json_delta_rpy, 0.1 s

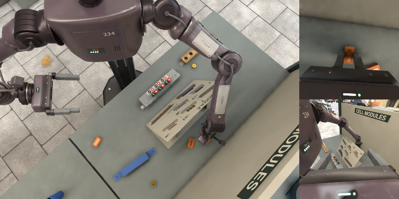R 306 -102 1369, 3 95 -33, 99 3 16, 110. L 503 447 837, 20 16 -97, 62 -79 0, 28. Base. Camera 515 117 1976, -25 3 -97, 13 99 0

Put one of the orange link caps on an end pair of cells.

{"right": {"position": {"x": 0.3, "y": 0.0, "z": -0.1}}, "left": {"position": {"x": -0.4, "y": 0.3, "z": 9.5}, "rotation": {"roll": 0.0, "pitch": 0.1, "yaw": -0.2}, "grip": 0.01}}
